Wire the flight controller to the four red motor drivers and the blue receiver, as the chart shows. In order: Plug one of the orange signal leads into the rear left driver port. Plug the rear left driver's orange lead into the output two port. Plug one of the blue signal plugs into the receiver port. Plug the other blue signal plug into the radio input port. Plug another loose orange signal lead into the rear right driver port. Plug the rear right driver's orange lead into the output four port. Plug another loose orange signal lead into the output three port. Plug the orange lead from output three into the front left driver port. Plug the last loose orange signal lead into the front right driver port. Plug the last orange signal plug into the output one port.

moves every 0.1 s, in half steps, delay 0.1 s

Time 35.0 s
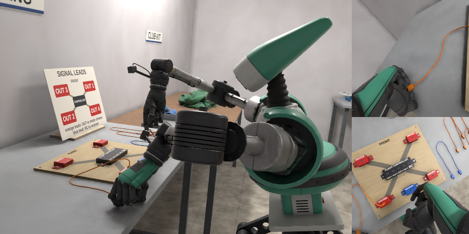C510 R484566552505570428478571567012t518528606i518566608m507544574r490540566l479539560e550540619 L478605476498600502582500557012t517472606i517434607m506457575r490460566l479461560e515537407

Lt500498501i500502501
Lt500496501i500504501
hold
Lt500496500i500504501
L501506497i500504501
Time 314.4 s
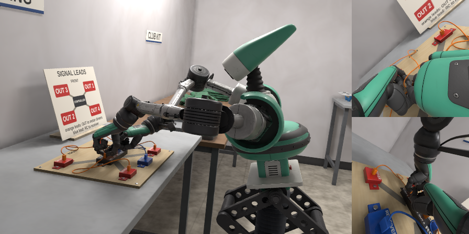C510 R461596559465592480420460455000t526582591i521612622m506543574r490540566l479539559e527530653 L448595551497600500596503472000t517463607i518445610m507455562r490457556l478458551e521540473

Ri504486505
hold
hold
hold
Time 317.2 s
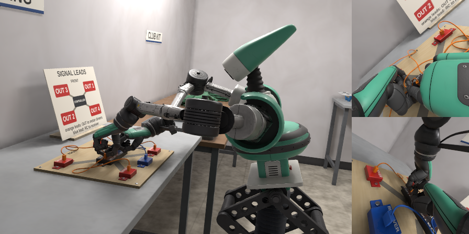C510 R461598560463591479421458456000t526583588i523617619m506543574r490540566l479539559e527534655 L448595551496600500596503472000t517463607i518445610m507455562r490457556l478458551e521540473

L498502498
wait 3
Lt504477483
R502526500 Lt503484490i504516487m500501503r500502502l500501501
R502526502 Lt501498496i501500495m500502507r500501505l501502505
R500524502 Lt500508499i499490498m500501507r500503509l500501505
R500516502 Lt500510500i499489499l500501504
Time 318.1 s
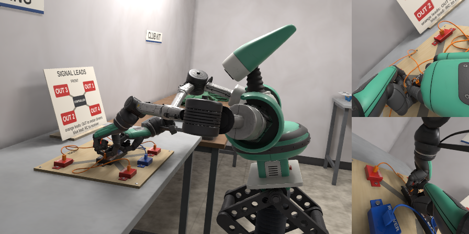C510 R461598561463591479421458456000t526583588i523617619m506543574r490540566l479539559e527534656 L448595551497600500596503472000t518463607i519445609m507456565r490458558l478460553e521540473

R502508502 L496498499t499510502i498489501m500500502r500501505
R502494502 L498492500t500504501i499496501m499500505l500500502
R500480502i502485506 L502482502t500501500
R503468505 L502466491502502500500t500499500i500501500l501500502
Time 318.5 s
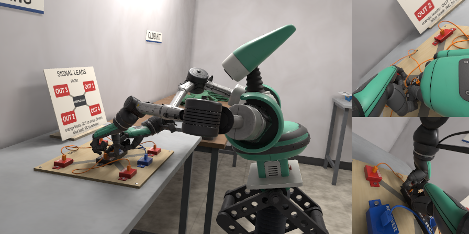C510 R461596561465592480420460455000t526583588i525613621m506543574r490540566l479539559e527532655 L448595551497600500596503472013t517473607i517433608m506457571r490460565l478460557e521540473

R505460511i502492502 L498450480t500498499
R508456525i501494502 L493438469
R508456537 L491432461l500501501
R507452552 L491426461
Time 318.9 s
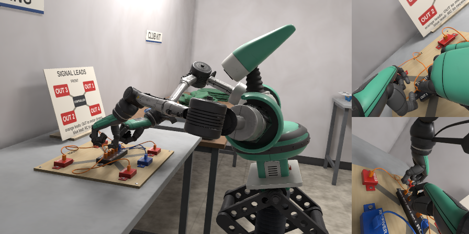C510 R462589564467593482420462454000t526581590i527603625m506543574r490540566l479539559e531524657 L447585547497600501596503472012t517472606i517433608m506457574r490460566l479460559e524540471

R509448559 L492424463
R512440561e550450542 L493438471
R513438559 L495456479e508486498
R512446546 L497478488
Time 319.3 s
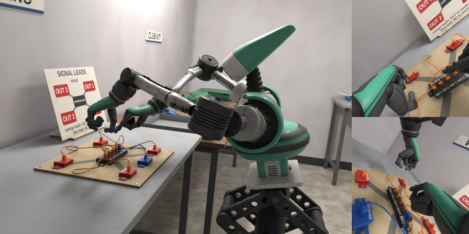C510 R464577576467593481420462454000t526581591i527605624m506543574r490540566l479539559e539516667 L445570540497600501596503472011t517471606i517433608m506457574r490460566l478461560e527539469

R509462531 L499490496
R505482515
R501494506
hold
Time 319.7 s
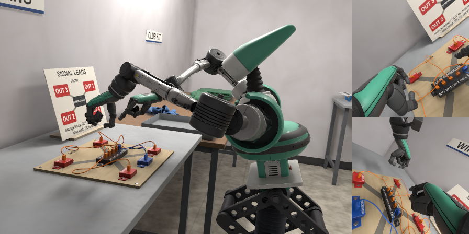C510 R467569583467593481420462454000t526581591i527605624m506543574r490540566l479539559e547510671 L445567538497600501596503472011t517471606i517433608m506457574r490460566l478461560e527537469

hold
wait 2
R500502500
hold
hold
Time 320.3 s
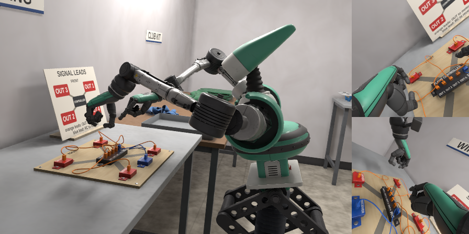C510 R466569583467593482420462454000t526581591i527605624m506543574r490540566l479539559e547510671 L445567538497600500596503472011t517471606i517433608m506457574r490460566l478461560e527537469

R500500502
hold
hold
R503496503t495470517i492483497 L501496496t499507501i499495500
R508490508t490434519i489478487 L502492489t498512502i499489500
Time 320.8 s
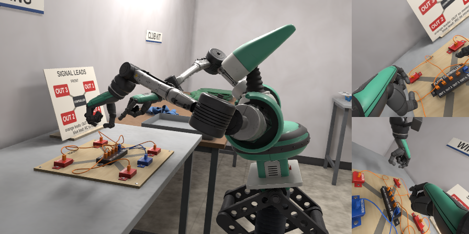C510 R466569583467593482420462454000t526581591i527605624m506543574r490540566l479539559e547510671 L445567538497600500596503472011t517471606i517433608m506457574r490460566l478461560e527537469

R514484517i491484486 L503484479t498514503i498487502
R517478523t496460504 L506478470
R520474526t498485499i499497496 L505474466
R523474528t500494499 L505474466
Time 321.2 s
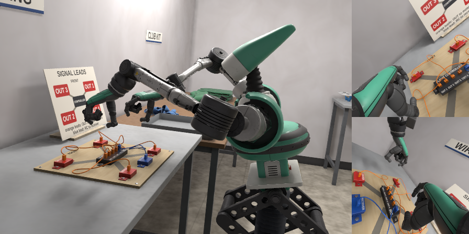C510 R469566586467593481420462454030t517519611i516583612m506543574r490540566l479539559e550508674 L445564534497600501596503472032t515485609i515420610m506457574r490460566l478461560e529538468

R521474528t498498499e528498526 L505474466
R518476525e521510530 L505476468
R515482519e515510523 L503482477
R511488512e513504513 L501488485
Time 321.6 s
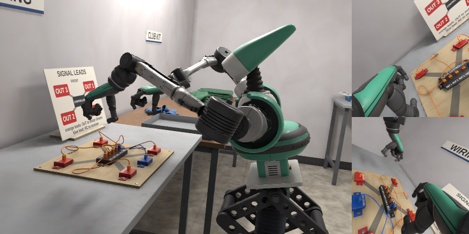C510 R473560592467593482420462454033t516513609i516580610m506543574r490540566l479539559e557508680 L446559527497600501596503472033t515487609i515419610m506457574r490460566l478461560e532540466

hold
R500498502 L502498498
hold
hold
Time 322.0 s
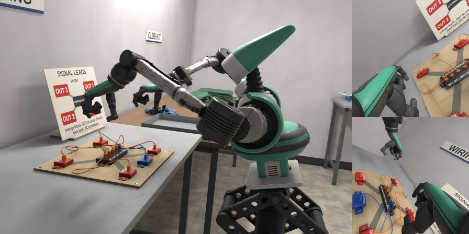C510 R474559594467593482420462453033t515514609i516580610m506543574r490540566l479539559e558508682 L447557525497600500596503472033t515487609i515419610m506457574r490460566l478461560e532540466

hold
hold
hold
hold
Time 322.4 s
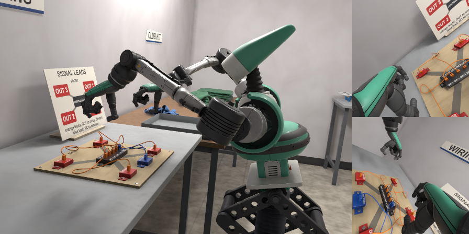C510 R474559594467593482420462453033t515514609i516580610m506543574r490540566l479539559e558508682 L447557525497600500596503472033t515487609i515419610m506457574r490460566l478461560e532540466

hold
hold
hold
hold
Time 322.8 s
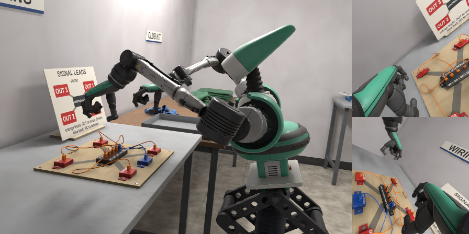C510 R474559594467593482420462453033t515514609i516580610m506543574r490540566l479539559e558508682 L447557525497600500596503472033t515487609i515419610m506457574r490460566l478461560e532540466

done
